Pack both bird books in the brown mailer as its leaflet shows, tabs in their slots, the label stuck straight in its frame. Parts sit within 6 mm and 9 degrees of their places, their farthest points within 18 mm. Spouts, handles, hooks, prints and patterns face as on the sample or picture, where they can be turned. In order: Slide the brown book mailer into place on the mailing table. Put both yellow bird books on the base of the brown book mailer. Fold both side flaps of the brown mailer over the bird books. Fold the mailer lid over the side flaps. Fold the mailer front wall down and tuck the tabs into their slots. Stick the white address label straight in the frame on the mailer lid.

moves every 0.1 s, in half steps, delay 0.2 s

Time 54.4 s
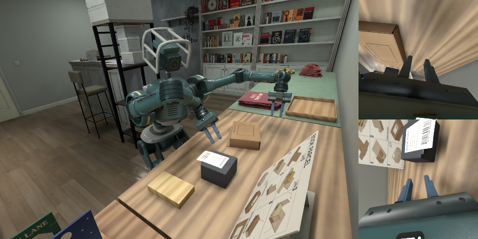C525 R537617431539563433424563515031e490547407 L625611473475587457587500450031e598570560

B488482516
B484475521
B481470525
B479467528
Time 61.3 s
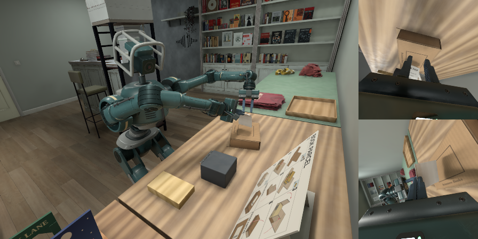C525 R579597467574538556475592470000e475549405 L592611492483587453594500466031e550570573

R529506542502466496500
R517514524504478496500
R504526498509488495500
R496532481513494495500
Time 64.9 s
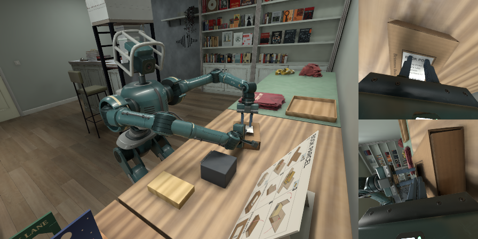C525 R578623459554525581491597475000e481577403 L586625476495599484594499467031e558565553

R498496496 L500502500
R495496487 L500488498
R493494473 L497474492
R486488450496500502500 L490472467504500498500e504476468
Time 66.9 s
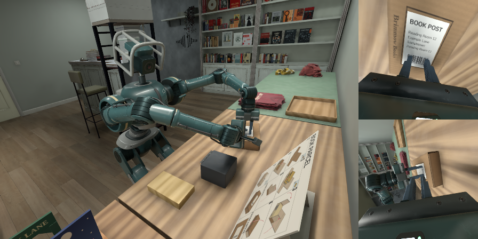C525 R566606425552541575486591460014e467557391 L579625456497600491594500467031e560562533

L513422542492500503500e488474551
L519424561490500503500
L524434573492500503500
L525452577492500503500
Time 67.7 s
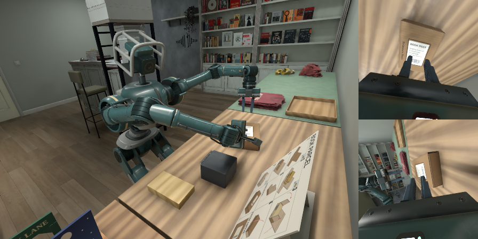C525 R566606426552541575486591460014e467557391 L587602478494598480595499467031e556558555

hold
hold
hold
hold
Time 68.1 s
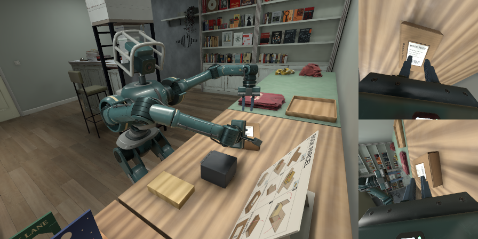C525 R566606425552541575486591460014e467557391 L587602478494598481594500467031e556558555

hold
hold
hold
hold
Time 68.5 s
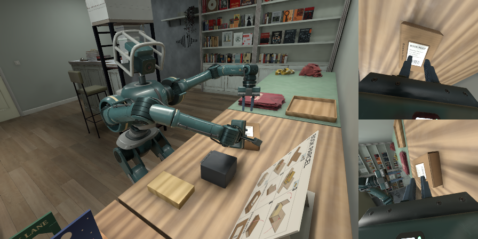C525 R566606425552541575486591460014e467557391 L587602478494598481594500467031e556558555

hold
hold
hold
hold
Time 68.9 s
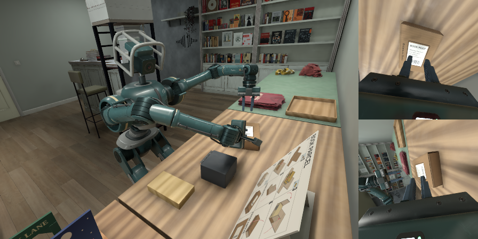C525 R566606425552541575486591460014e467557391 L587602478494598481594500467031e556558555

done
